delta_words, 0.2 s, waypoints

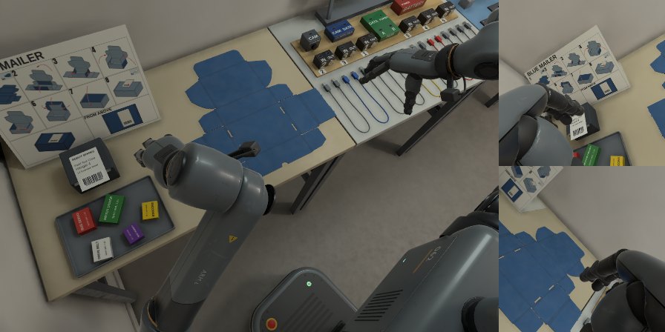R 351 580 462, 0 100 0, -68 0 73, 96, tips 17 -13 122, 29 106 123, 6 107 125, -18 107 121. L -90 566 244, 0 100 0, 68 0 -73, 96, tips 17 13 122, 29 -106 123, 6 -107 125, -18 -107 121. Base. Camera 1791, 6 90 42, 100 -7 0

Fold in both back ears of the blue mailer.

R right 1 near 1 tipaway 0 L up 1 near 1 tipaway 0 B511499391
